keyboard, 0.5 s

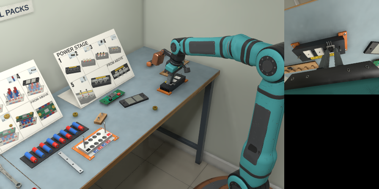R 148 796 1350, -18 97 15, -62 1 -78, 15. Camera 850, 0 55 84, 100 1 0

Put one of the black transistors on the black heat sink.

> a1 f2 z15
